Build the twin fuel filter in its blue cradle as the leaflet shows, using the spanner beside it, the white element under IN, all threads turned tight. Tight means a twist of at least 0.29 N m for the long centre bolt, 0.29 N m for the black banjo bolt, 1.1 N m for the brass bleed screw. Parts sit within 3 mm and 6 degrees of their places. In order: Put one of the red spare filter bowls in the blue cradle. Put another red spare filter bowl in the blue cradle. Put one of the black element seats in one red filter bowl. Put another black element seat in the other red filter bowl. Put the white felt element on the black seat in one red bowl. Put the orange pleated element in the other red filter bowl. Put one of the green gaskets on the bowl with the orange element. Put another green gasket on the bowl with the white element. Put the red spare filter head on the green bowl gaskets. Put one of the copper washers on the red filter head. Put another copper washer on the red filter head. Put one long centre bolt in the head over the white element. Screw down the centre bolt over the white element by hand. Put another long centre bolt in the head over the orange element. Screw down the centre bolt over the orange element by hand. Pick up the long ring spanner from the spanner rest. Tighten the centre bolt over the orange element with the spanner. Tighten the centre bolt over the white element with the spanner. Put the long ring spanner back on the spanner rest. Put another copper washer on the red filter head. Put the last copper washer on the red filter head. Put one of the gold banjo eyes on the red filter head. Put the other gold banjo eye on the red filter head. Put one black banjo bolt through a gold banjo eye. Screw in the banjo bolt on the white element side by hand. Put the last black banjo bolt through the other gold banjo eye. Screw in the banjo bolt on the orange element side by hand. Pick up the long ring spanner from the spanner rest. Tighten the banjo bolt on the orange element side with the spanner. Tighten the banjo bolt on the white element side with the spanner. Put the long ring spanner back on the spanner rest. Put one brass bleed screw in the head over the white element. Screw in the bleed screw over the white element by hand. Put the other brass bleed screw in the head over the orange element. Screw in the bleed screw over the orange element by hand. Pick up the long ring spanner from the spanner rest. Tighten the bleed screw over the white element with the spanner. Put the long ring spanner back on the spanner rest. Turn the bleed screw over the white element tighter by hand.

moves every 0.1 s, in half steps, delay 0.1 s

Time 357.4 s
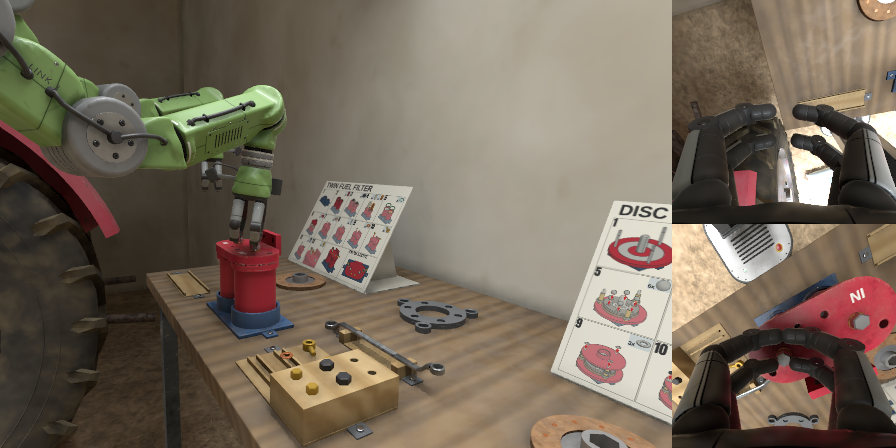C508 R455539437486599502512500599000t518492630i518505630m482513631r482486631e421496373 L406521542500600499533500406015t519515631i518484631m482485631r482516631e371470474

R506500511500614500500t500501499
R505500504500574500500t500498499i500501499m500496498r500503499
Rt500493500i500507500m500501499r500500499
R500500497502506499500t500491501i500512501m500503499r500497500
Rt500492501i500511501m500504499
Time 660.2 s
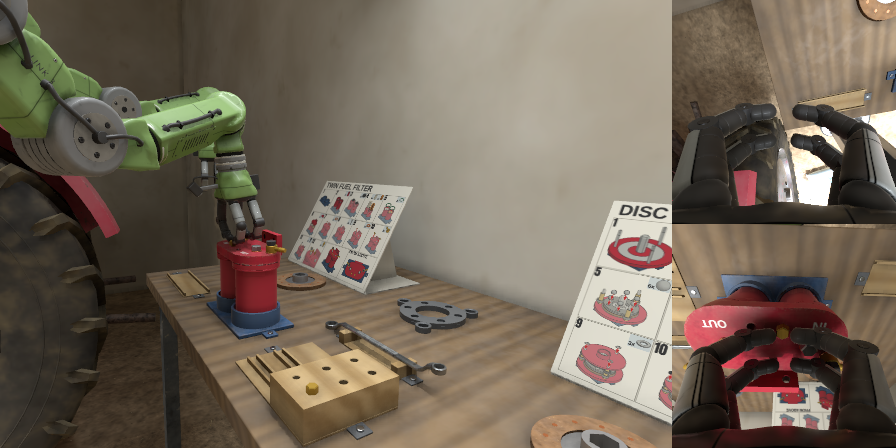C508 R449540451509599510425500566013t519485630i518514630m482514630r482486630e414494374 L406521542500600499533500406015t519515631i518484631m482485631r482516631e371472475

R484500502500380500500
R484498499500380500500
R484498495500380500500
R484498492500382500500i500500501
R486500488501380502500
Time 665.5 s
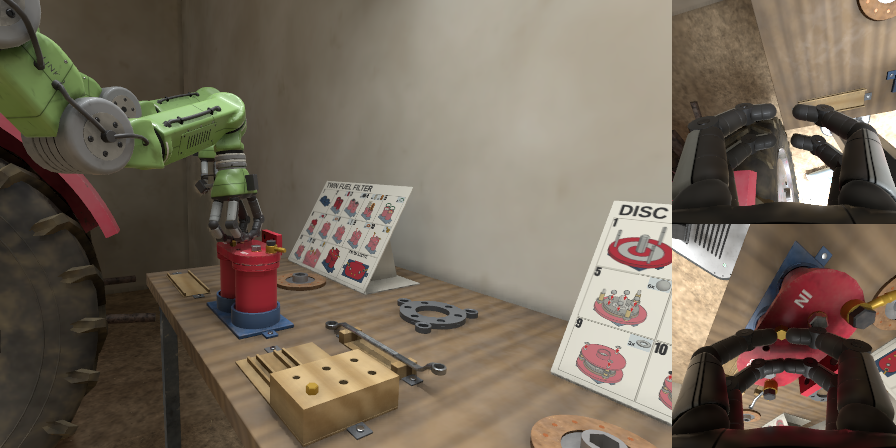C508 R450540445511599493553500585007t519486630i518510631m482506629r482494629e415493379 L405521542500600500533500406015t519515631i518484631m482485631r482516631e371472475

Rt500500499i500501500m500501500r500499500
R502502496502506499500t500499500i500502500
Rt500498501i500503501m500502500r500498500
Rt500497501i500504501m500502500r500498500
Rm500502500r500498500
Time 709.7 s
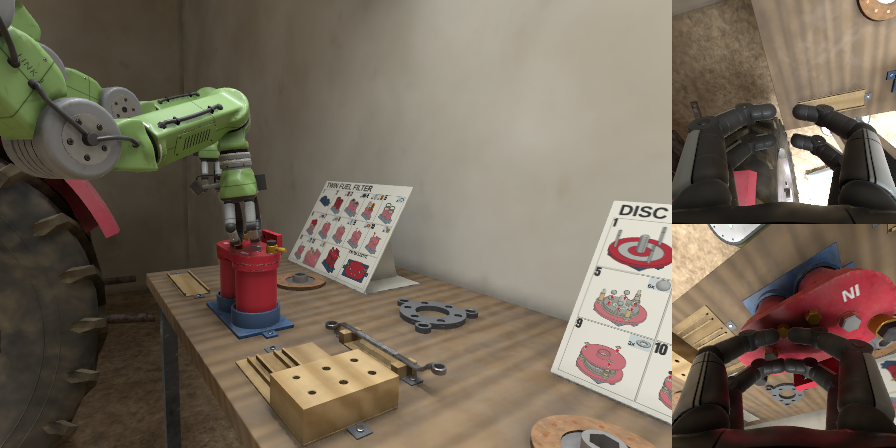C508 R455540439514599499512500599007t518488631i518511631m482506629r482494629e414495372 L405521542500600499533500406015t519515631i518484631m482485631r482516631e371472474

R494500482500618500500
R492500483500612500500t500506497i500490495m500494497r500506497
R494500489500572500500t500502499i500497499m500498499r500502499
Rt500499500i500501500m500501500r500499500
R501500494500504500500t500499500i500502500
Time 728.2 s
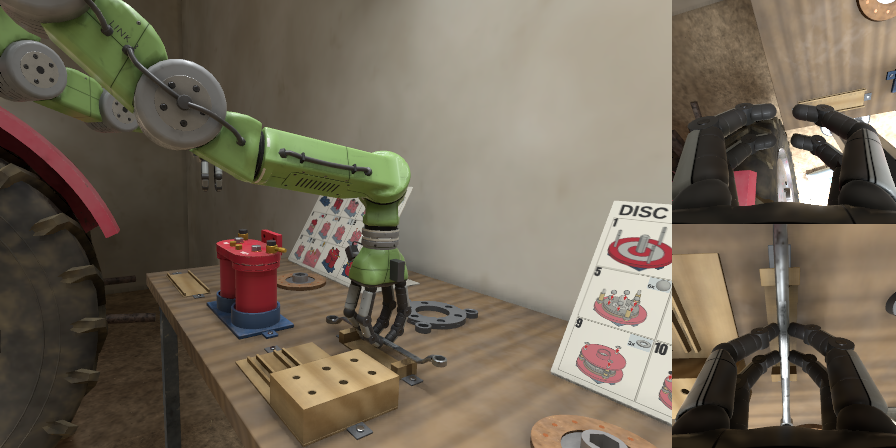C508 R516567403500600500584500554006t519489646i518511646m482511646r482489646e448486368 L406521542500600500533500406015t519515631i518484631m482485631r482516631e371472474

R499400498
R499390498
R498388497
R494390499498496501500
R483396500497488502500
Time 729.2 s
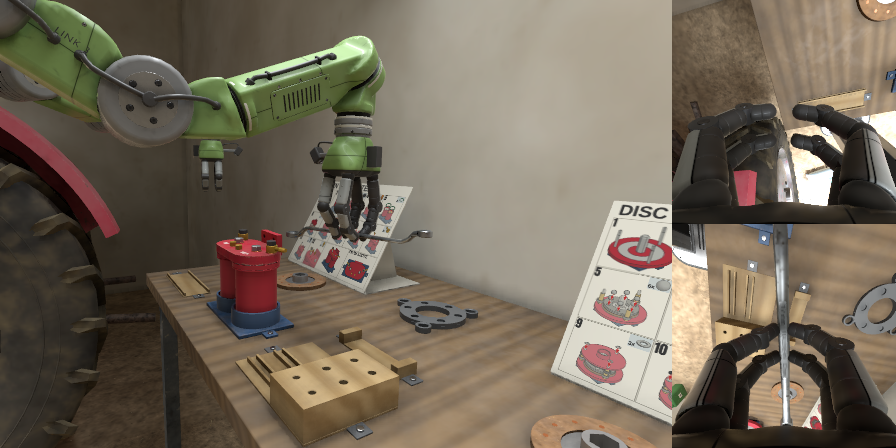C508 R498526406498600497558503582006t519489646i518511646m482511646r482489646e434484366 L406521542500600499533500406015t519515631i518484631m482485631r482516631e371472474

R390502513496432511500e436470485
R390502513497434512500e441468484
R390502513497434512500e445468483
R390502513498432514500e450474483
R390500513499432516500e455478483
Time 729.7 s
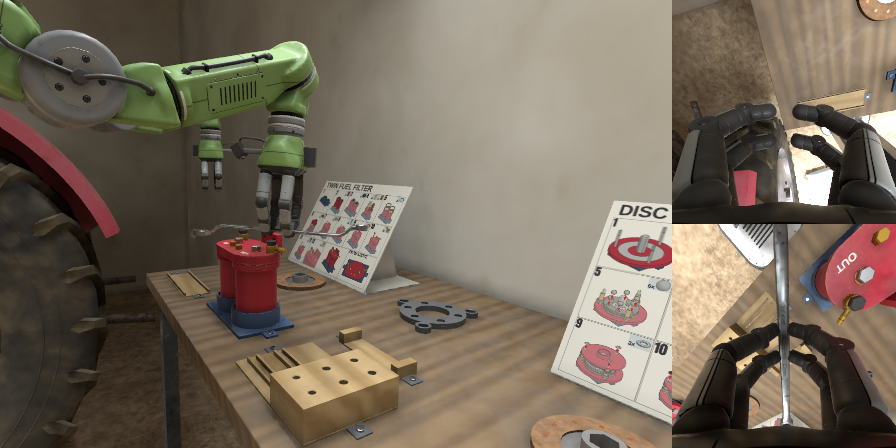C508 R469526410493599491501509600006t519489646i518511646m482511646r482489646e417478361 L406521542500600499533500406015t519515631i518484631m482485631r482516631e371472475

R390500513499434516500
R390500513499434516500
R390502513502434516500
R394506512502436516500
R414520509501448514500
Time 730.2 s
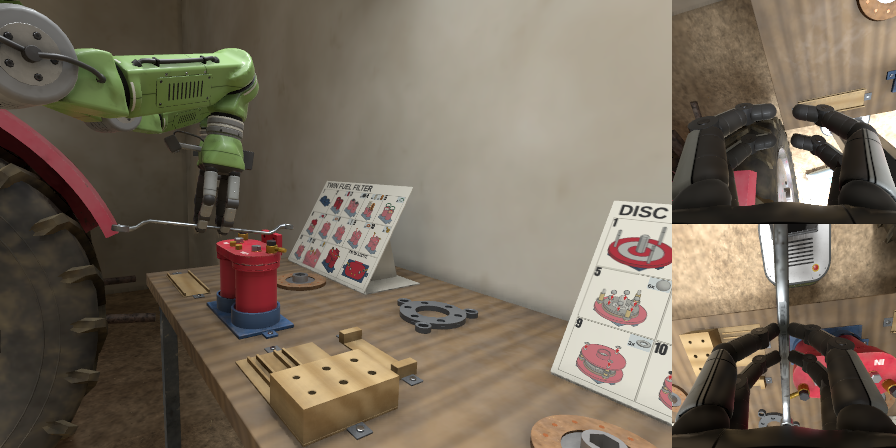C508 R440527414488598486444505583006t519489646i518511646m482511646r482489646e408474356 L406521542500600499533500406015t519515631i518484631m482485631r482516631e371472475

R438534507501462512500
R466526501502478509500
R487510500
R498500497
hold
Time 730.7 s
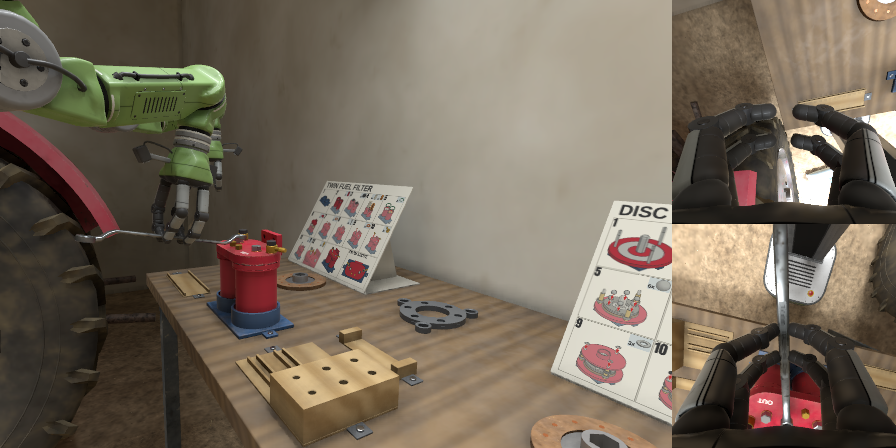C508 R429532416485597483425500567006t519489646i518511646m482511646r482489646e406476356 L406521542500600499533500406015t519515631i518484631m482485631r482516631e371472475

R498500497
R496506498498502501500
R496510498
R498512497498502501500
R500508497
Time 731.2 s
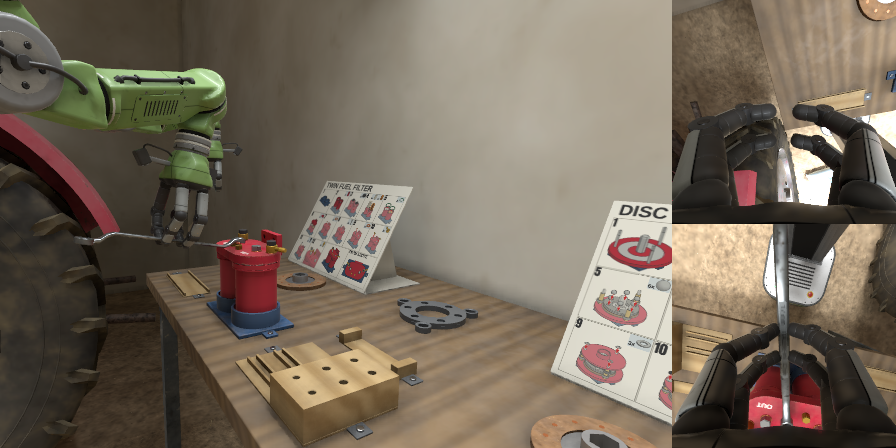C508 R428534415484597482426500568006t519489646i518511646m482511646r482489646e406477356 L406521542500600500533500406015t519515631i518484631m482485631r482516631e371472475

R498504494500500500500
R495500494
R494500492
R493500490
R492502493500502500500
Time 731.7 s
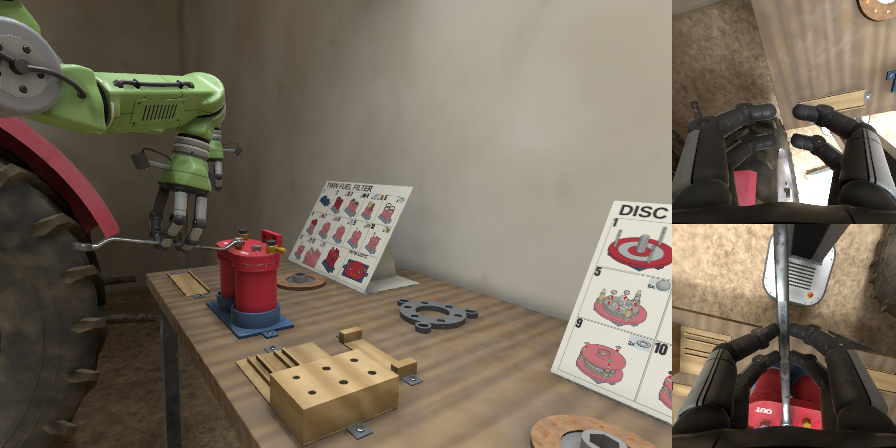C508 R428535415484597482426500568006t518489646i518511646m482511646r482489645e406478355 L406521542500600499533500406015t519515631i518484631m482485631r482516631e371472475

R490504497502506499500
R492506499503506498500
R493508498503502498500
R500506493503498498500
R506504491502494499500
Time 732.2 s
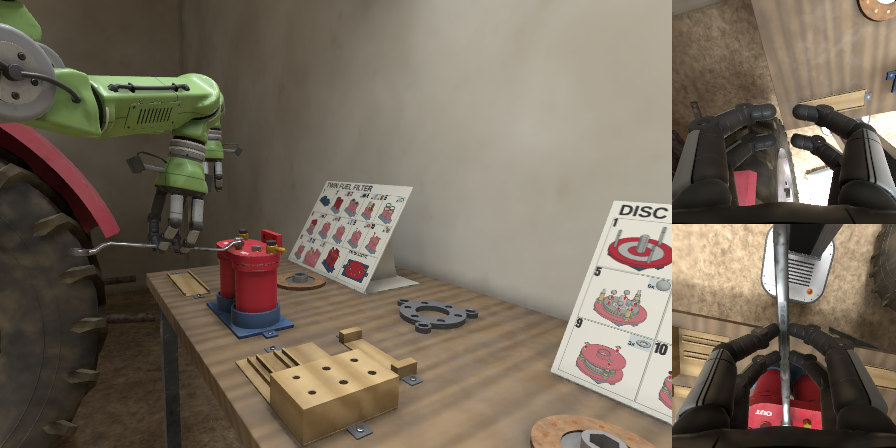C508 R427536415486598485428500570006t518489646i518511646m482511645r482489645e405480353 L406521542500600499533500406015t519515631i518484631m482485631r482516631e371472475

R508502491500490500500
R510500493498490501500
R505498494497494502500
R499496496
R494498499498504501500
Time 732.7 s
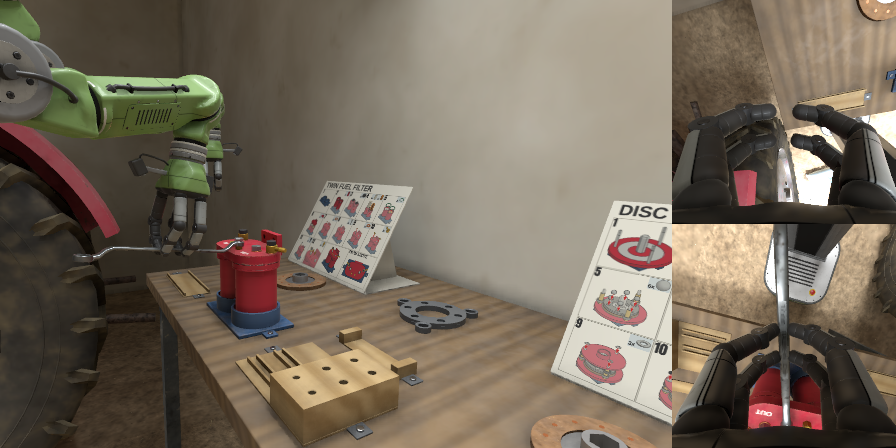C508 R429536414486598484424500565006t519489646i518511646m482511645r482489645e405479354 L406521542500600500533500406015t519515631i518484631m482485631r482516631e371472475

R493500500498508501500
R493498500
R496498498
hold
Ri500461472m500462475r500537475
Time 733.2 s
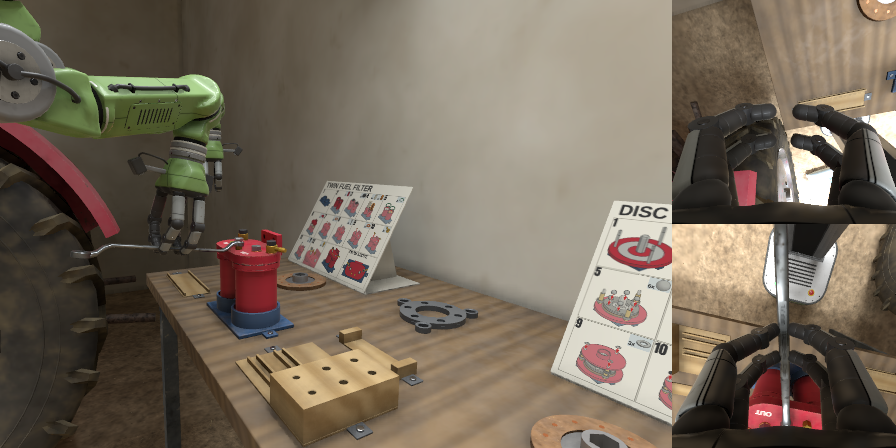C508 R428536415486598484426501568006t518489646i518511646m482511645r482489645e405480354 L406521542500600499533500406015t519515631i518484631m482485631r482516631e371472475

hold
R498494497
R498490497
R498488497
R499486496
R509482496498492501500
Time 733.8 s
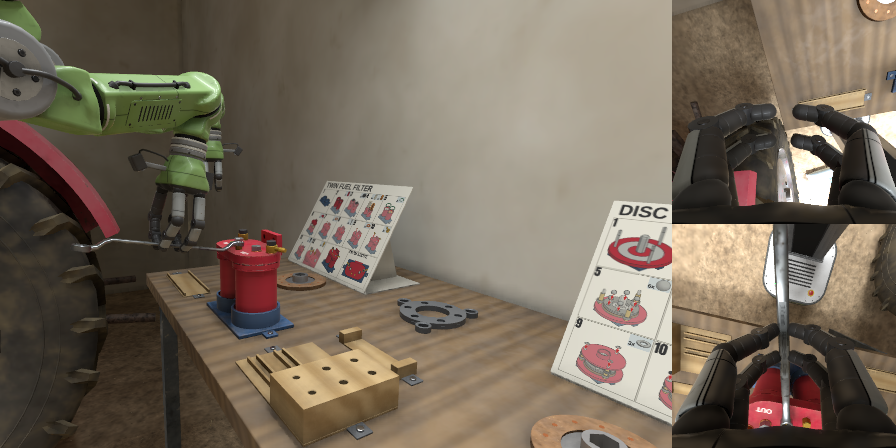C508 R428534415485598483426500568006t518489646i518511646m482511646r482489645e405479354 L406521542500600499533500406015t519515631i518484631m482485631r482516631e371472475

R518482494498486504500
R514492495498488504500
R507502500
R504508502
R503506500
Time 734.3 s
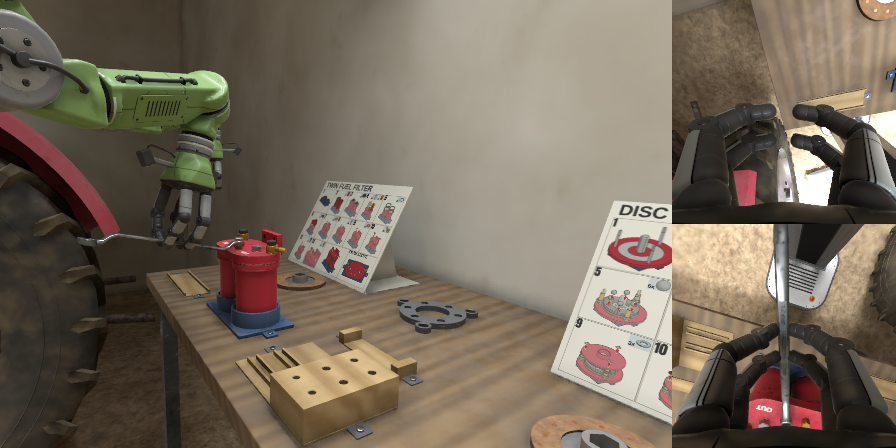C508 R430534414484597480422500562006t519489646i518511646m482511646r482489645e407477356 L405521542500600500533500406015t519515631i518484631m482485631r482516631e371472475

R502502499
R500500497
R499500496
R495500494502500499500
R492502496502502499500
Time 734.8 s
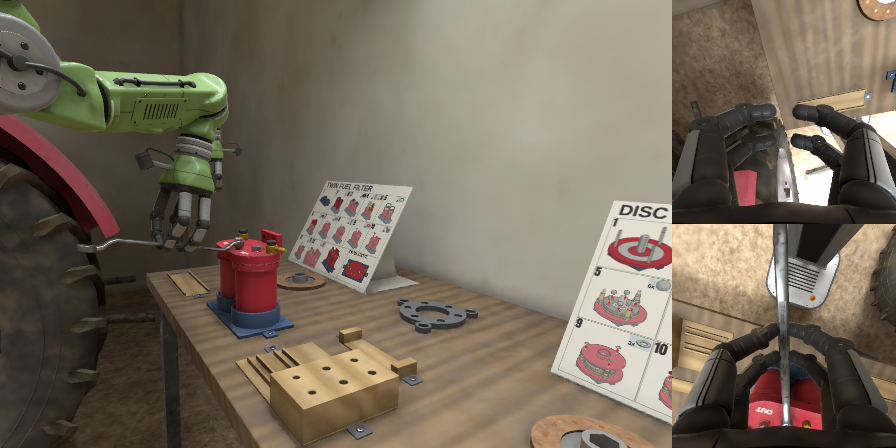C508 R430535413485597481422500562006t519489646i518511646m482511646r482489645e406477355 L406521542500600499533500406015t519515631i518484631m482485631r482516631e371472475

R490504497503506498500
R492506499503506498500
R496506498503502498500
R502506496503496498500
R507504492502492499500
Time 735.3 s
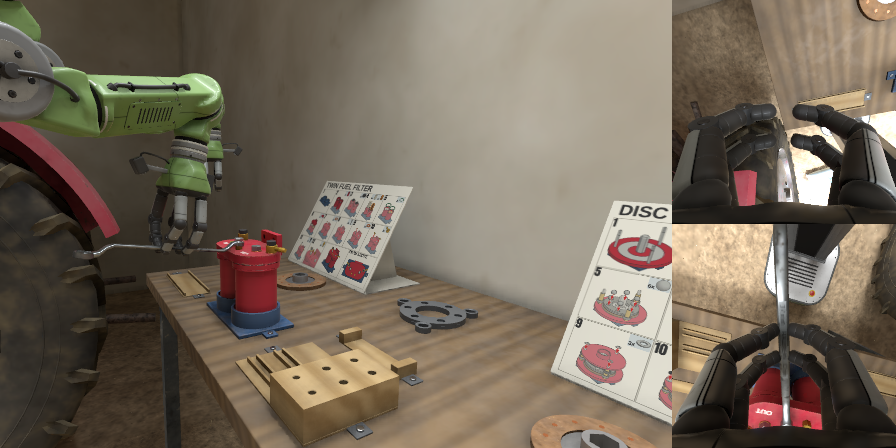C508 R429536414487598484423500564006t518489646i518511646m482511645r482489645e405480353 L405521542500600500533500406015t519515631i518484631m482485631r482516631e371472475

R510502493500492500500
R511500494498492501500
R506496495498494501500
R500496497498498501500
R496498501498504501500
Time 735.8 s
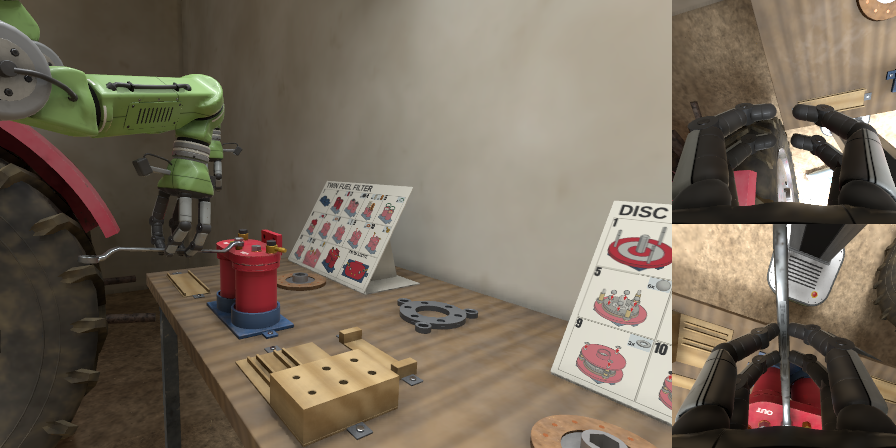C508 R430536412487598483420500560006t519489646i518511646m482511646r482489645e405479353 L406521542500600500533500406015t519515631i518484631m482485631r482516631e371472475

R494498502498506501500
R496498501498504501500
hold
hold
R499494498
R499490498
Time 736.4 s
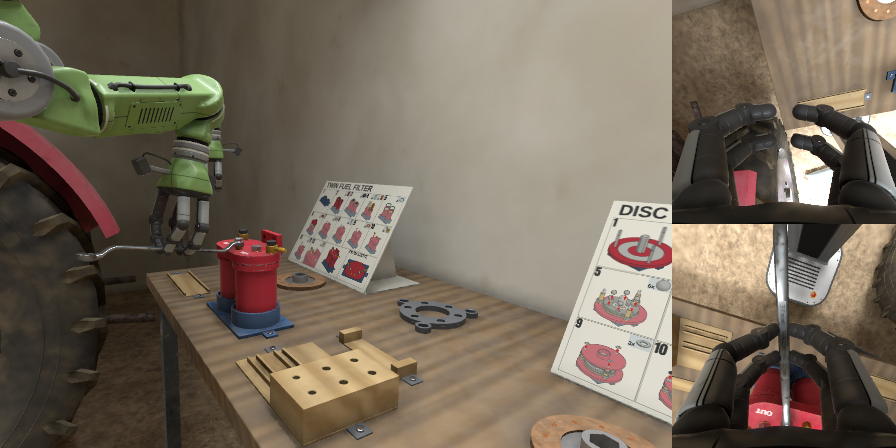C508 R430536413487598483422500562006t519489646i518511646m482511645r482489645e405479354 L406521542500600500533500406015t519515631i518484631m482485631r482516631e371472475

R499488498
R497486500500504500500
R488482511498516501500
R480482523495526504500
R483492518497520502500
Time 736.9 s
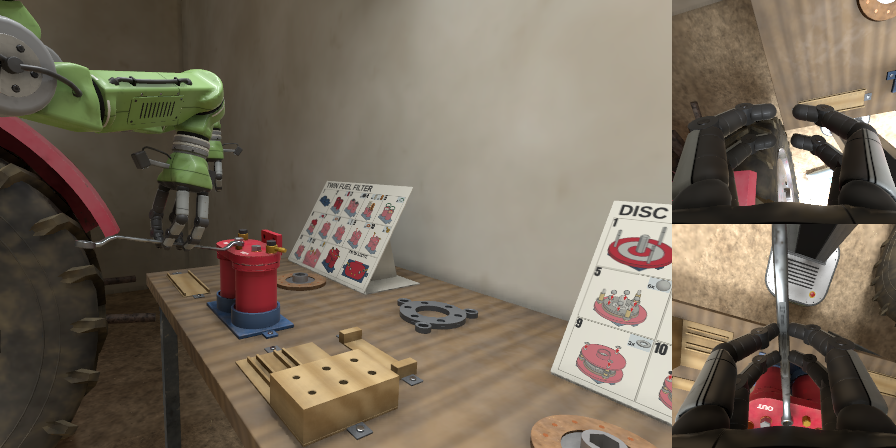C508 R428533415484597483426500568005t519489646i518511646m482511646r482489646e406478356 L406521542500600499533500406015t519515631i518484631m482485631r482516631e371472475

R495504506
R500508500
R502506499
R500504497
R499502496
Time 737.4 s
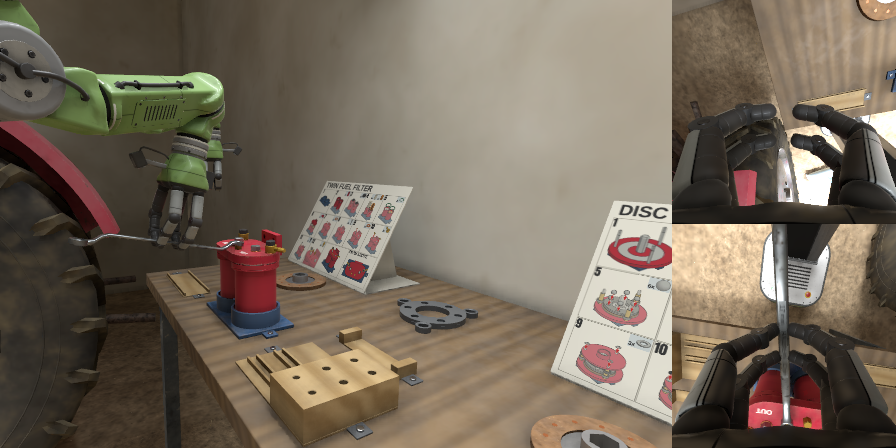C508 R426534416482597483431500572006t519489646i518511646m482511646r482489645e406479357 L405521542500600500533500406015t519515631i518484631m482485631r482516631e371472475

R497500492e497494492
R494500492500502500500
R491502494502504499500
R489506496503506498500
R490508497503504498500
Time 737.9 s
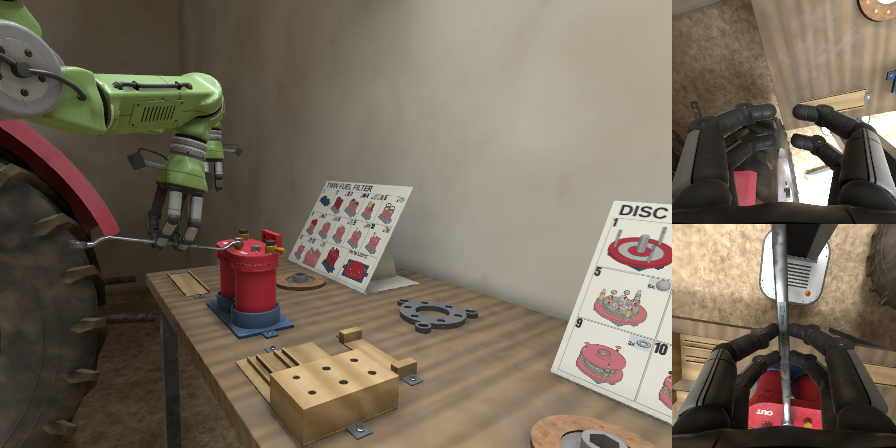C508 R426535417483597484432500573006t518489646i518511646m482511646r482489645e405480355 L406521542500600499533500406015t519515631i518484631m482485631r482516631e371472475

R493508498503502498500
R499506496502498499500
R504504492502494499500
R508502491500492500500
R510500490498492501500
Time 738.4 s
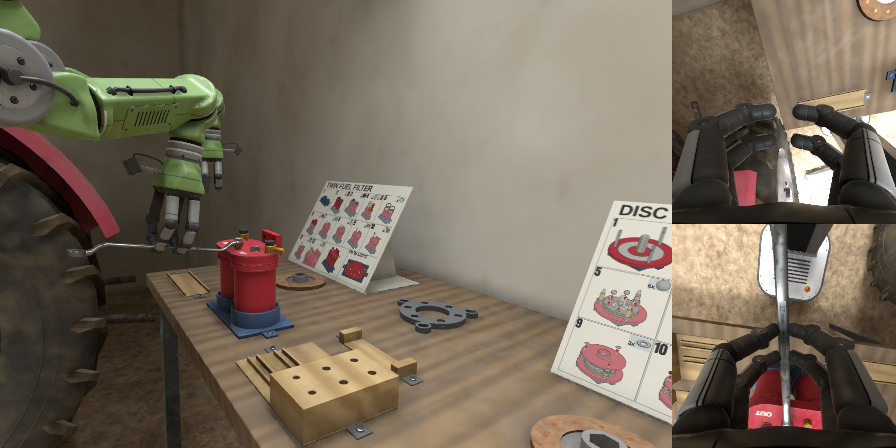C508 R426536416486598486431500572006t518489646i518511646m482511646r482489645e405481354 L406521542500600500533500406015t519515631i518484631m482485631r482516631e371472475

R504498492497494502500
hold
R496498498498504501500
R494498502498506501500
hold
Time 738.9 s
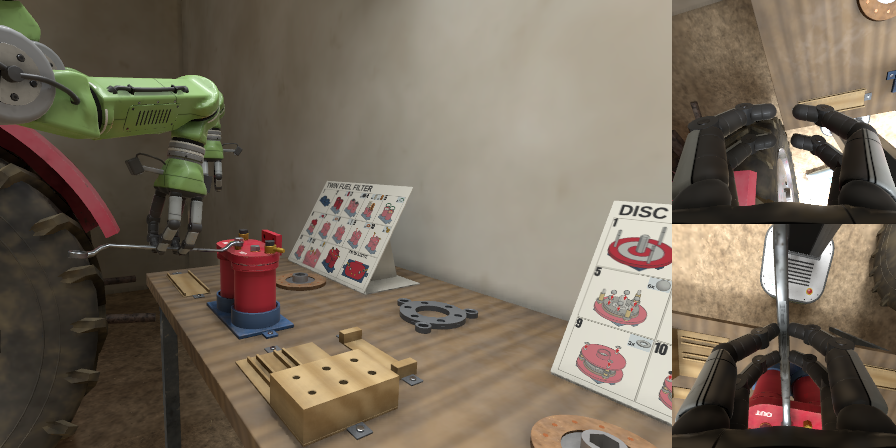C508 R426536416485598485430500571006t518489646i518511646m482511646r482489645e405480354 L406521542500600499533500406015t519515631i518484631m482485631r482516631e371472475

R496500498500502500500
hold
hold
R499494496
R499488496
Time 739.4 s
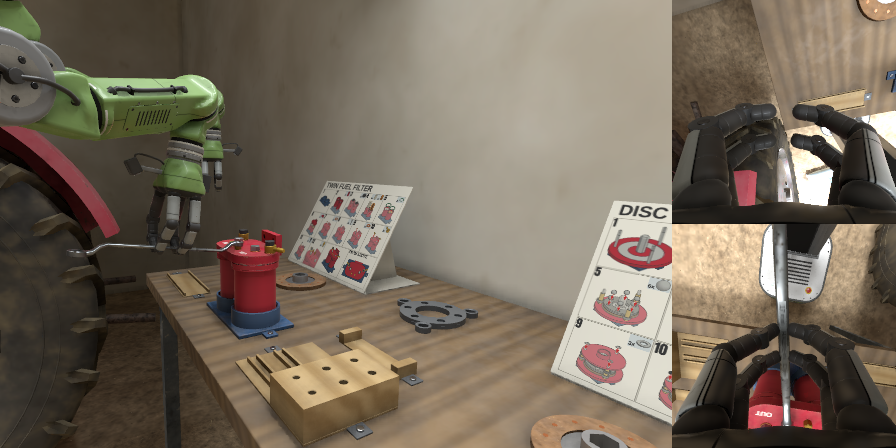C508 R426536416485598485431501572006t518489646i518511646m482511646r482489645e405480354 L406521542500600499533500406015t519515631i518484631m482485631r482516631e371472475

R499486496
R500488497
R509484496498492504500
R519482496496486505500
R518492497
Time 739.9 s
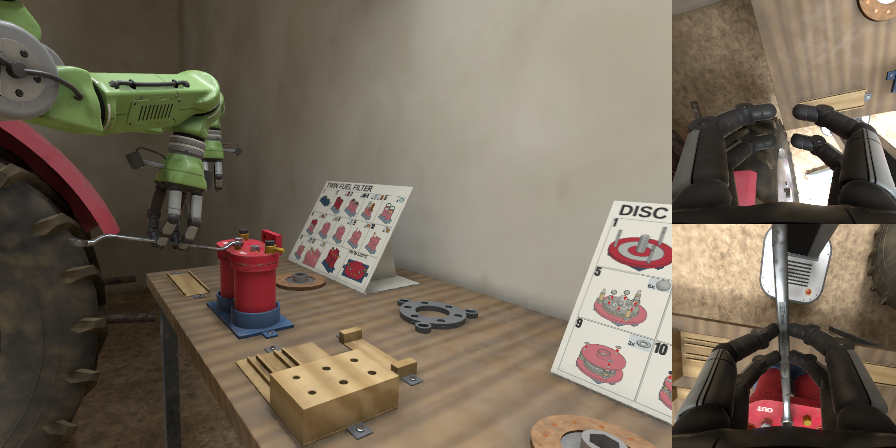C508 R427533416483597483428500570006t519489646i518511646m482511646r482489645e406477356 L406521542500600499533500406015t519515631i518484631m482485631r482516631e371472475

R509504498500496500500
R504508502
R504506502
R503504500
R500500497
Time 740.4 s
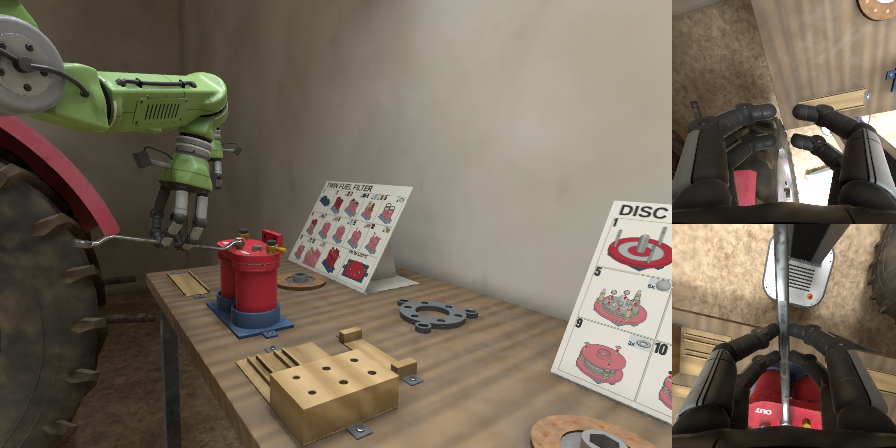C508 R428534415483597482426500568006t519489646i518511646m482511646r482489645e406478357 L405521542500600500533500406015t519515631i518484631m482485631r482516631e371472475

R499500496
R496500495
R495502496502502499500
R492504499503506498500
R493506500502506496500
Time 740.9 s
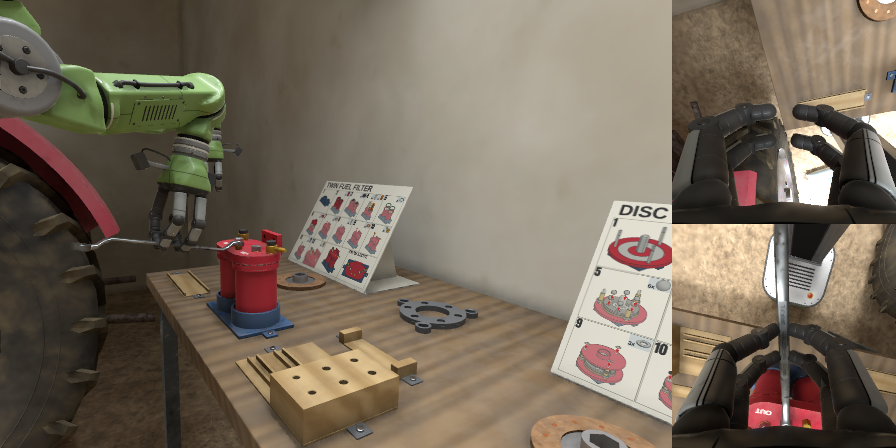C508 R428535415484597483427500569006t519489646i518511646m482511646r482489645e405479355 L406521542500600499533500406015t519515631i518484631m482485631r482516631e371472475

R496506498503502498500
R502506496503496498500
R508504494502492499500
R511502494500490500500
R511498494498492501500
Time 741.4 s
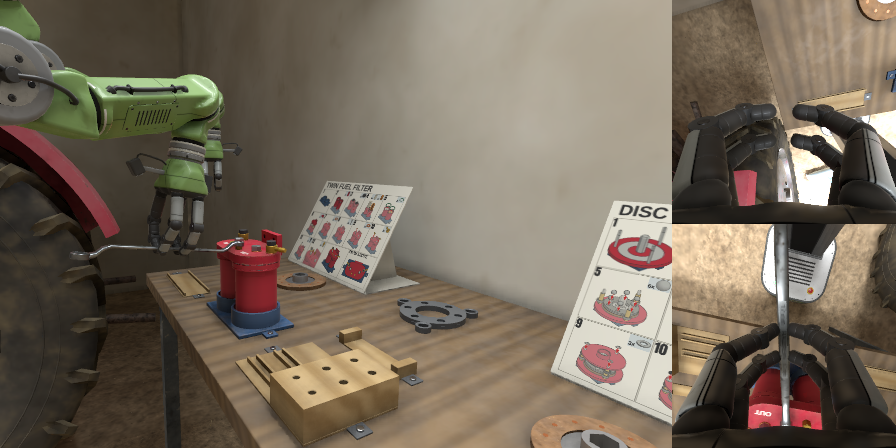C508 R428537415486598485426500567006t519489646i518511646m482511646r482489645e405480354 L405521542500600500533500406015t519515631i518484631m482485631r482516631e371472475

R506498495498494501500
R502496496498498501500
R497498500498502501500
R495498504498506501500
hold
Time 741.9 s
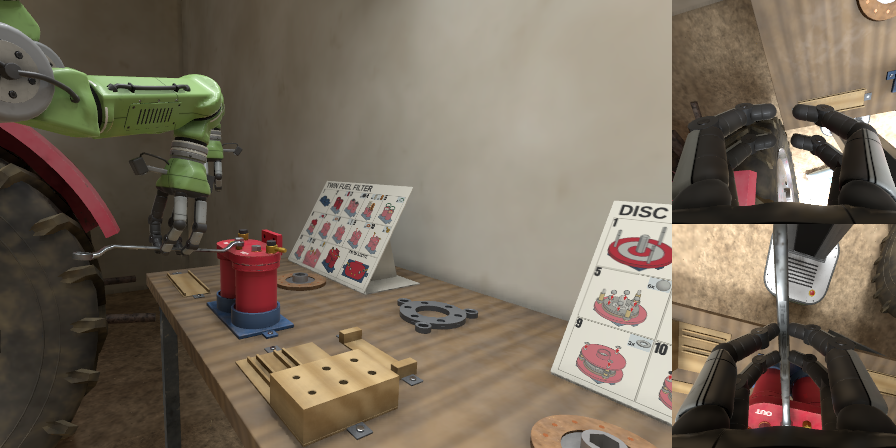C508 R428536414486598484425500566006t519489646i518511646m482511645r482489645e405480354 L406521542500600499533500406015t519515631i518484631m482485631r482516631e371472475

hold
hold
hold
R500494500
R500490500
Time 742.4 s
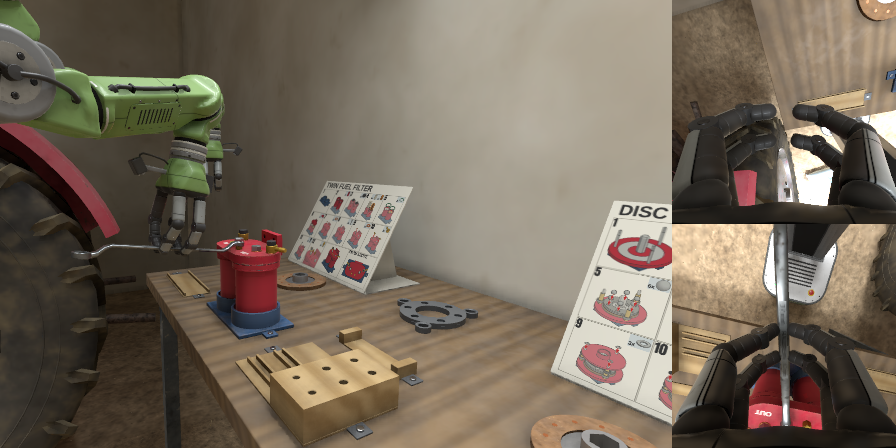C508 R428536415486598484426500567006t519489646i518511646m482511646r482489645e405480354 L406521542500600500533500406015t519515631i518484631m482485631r482516631e371472475

R499486498
R502486499
R503484500498500501500
R503482500498502504500
R503490500498500504500
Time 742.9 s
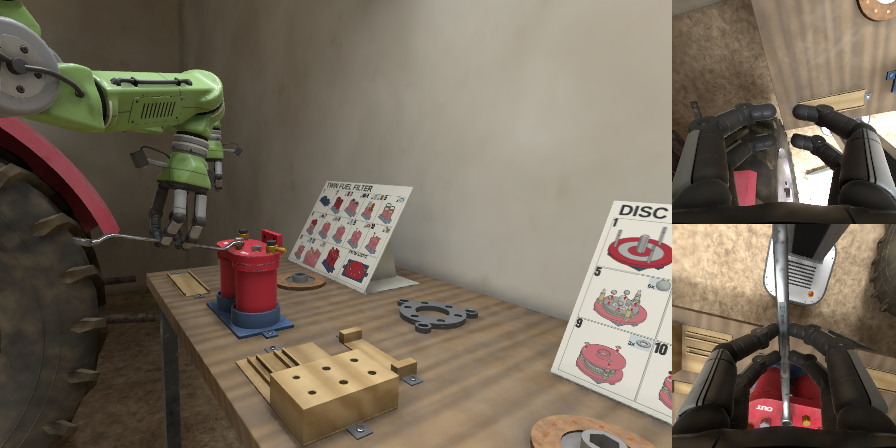C508 R428533415484597482426500568006t519489646i518511646m482511646r482489646e406477356 L406521542500600499533500406015t519515631i518484631m482485631r482516631e371472475

R503504500
R502508499
R502506499
R500504497
R499500496
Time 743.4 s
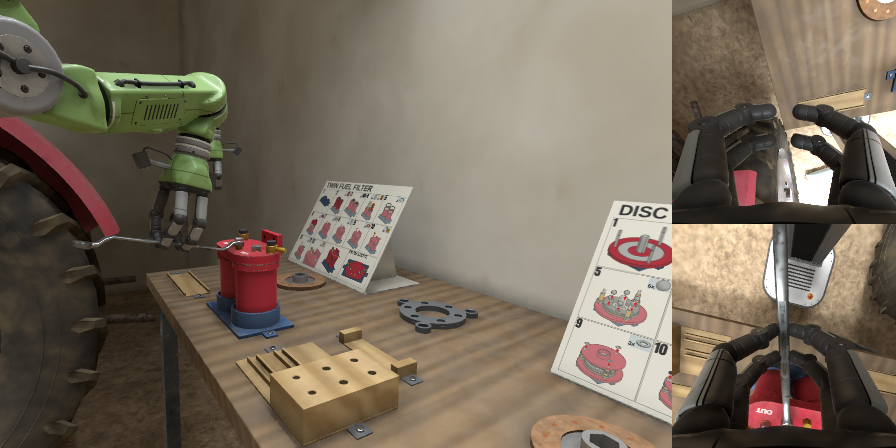C508 R428534415483597482426500567006t519489646i518511646m482511646r482489645e406478356 L405521542500600500533500406015t519515631i518484631m482485631r482516631e371472475

R495500494
R494500492
R491502494502504499500
R489504496502506496500
R489508496502506496500
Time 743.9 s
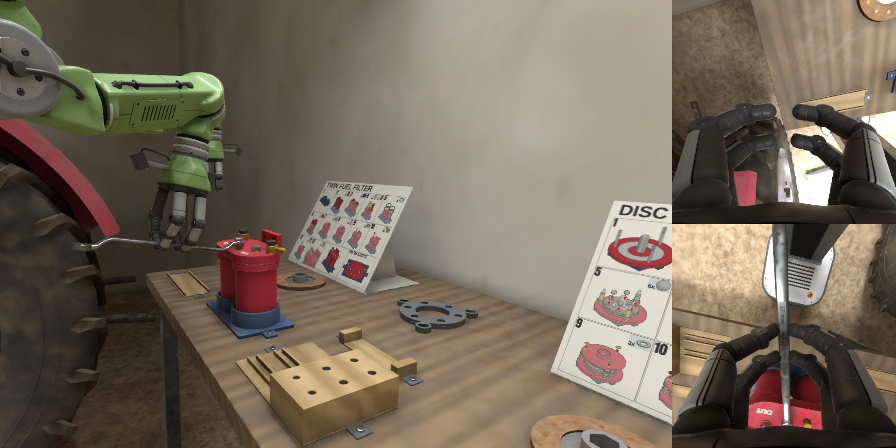C508 R428535415485597483427500569006t518489646i518511646m482511646r482489645e405479354 L406521542500600499533500406015t519515631i518484631m482485631r482516631e371472475

R494508495503504498500
R501506494502498499500
R507506492502492499500
R508502491500490500500
R510500493498492501500
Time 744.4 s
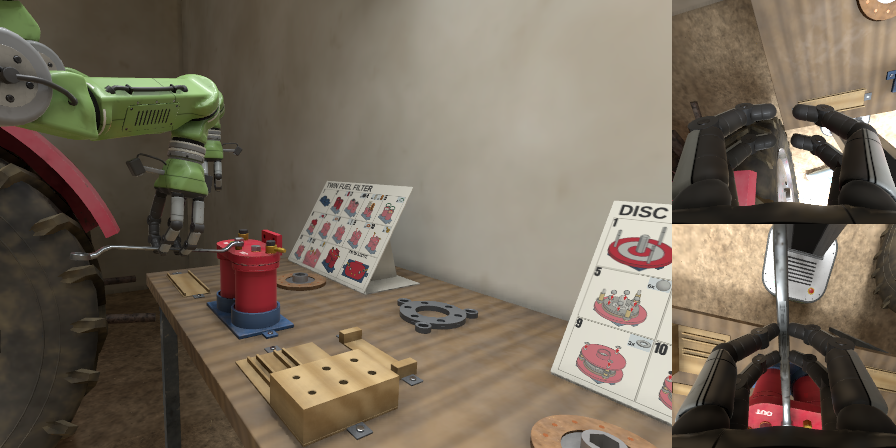C508 R428537414487598485425500566006t518489646i518511646m482511646r482489645e405481353 L405521542500600500533500406015t519515631i518484631m482485631r482516631e371472475

R505498494
R499498496498498501500
R494498499498504501500t500527485i500461472m500462474r500536476
R494498502498508501500
R496498501
